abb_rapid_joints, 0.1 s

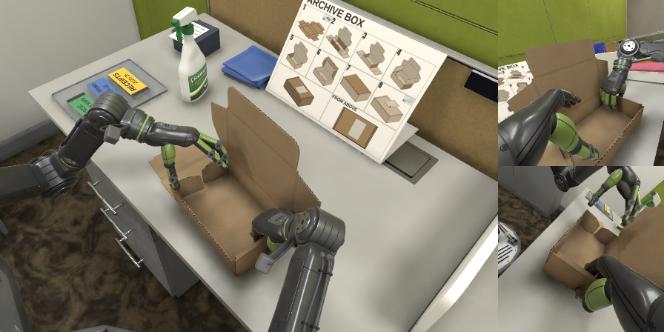R joints 72 25 -59 69 96 -84 -54, 542 -80 27, 0 0 -100, -6 100 0, 4, tips 16 40 121, 21 58 123, 4 59 123, -12 59 121, -28 62 109. L joints 37 30 -14 120 58 -78 29, 489 103 128, 12 -55 -83, -89 30 -33, 96, tips 15 8 124, 21 -103 125, 4 -107 124, -12 -107 121, -28 -105 102. Torso joints 230. Base. Camera 273 -398 781, 37 54 -76, 83 -56 1
T_ROB_R: MoveAbsJ [71.8,24.9,-58.9,69.1,96.1,-83.5,-54.4], vmax, fine, tool0;
T_ROB_R: g_MoveTo 3.7;
T_ROB_R: Set_thumb [15.8,40.2,120.6];
T_ROB_R: Set_index [21.0,58.3,122.8];
T_ROB_R: Set_middle [3.8,59.4,122.6];
T_ROB_R: Set_ring [-11.9,59.2,121.2];
T_ROB_R: Set_little [-28.0,61.8,109.3];
T_ROB_L: MoveAbsJ [37.1,29.8,-13.9,120.0,58.0,-77.8,29.4], vmax, fine, tool0;
T_ROB_L: g_MoveTo 96.0;
T_ROB_L: Set_thumb [15.4,8.0,123.8];
T_ROB_L: Set_index [20.9,-103.4,124.8];
T_ROB_L: Set_middle [4.0,-107.1,124.2];
T_ROB_L: Set_ring [-12.3,-106.5,121.4];
T_ROB_L: Set_little [-27.6,-104.7,102.0];
Set_torso [230.5];
Set_base [0.0,0.0,0.0];

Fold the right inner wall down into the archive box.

T_ROB_R: MoveAbsJ [71.2,24.7,-59.3,68.7,95.8,-83.0,-54.7], vmax, fine, tool0;
T_ROB_R: g_MoveTo 0.0;
T_ROB_R: Set_thumb [18.7,61.9,110.0];
T_ROB_R: Set_index [20.5,46.1,118.0];
T_ROB_R: Set_middle [4.0,56.5,121.7];
T_ROB_R: Set_ring [-11.6,55.6,119.9];
T_ROB_R: Set_little [-27.8,62.2,109.4];
T_ROB_L: MoveAbsJ [40.5,30.3,-17.4,119.2,58.4,-78.7,23.9], vmax, fine, tool0;
T_ROB_L: Set_thumb [15.4,11.0,123.8];
T_ROB_L: Set_index [20.9,-104.4,124.8];
T_ROB_L: Set_middle [4.0,-105.1,125.2];
T_ROB_L: Set_ring [-12.3,-105.7,121.4];
T_ROB_L: Set_little [-27.6,-103.8,102.9];
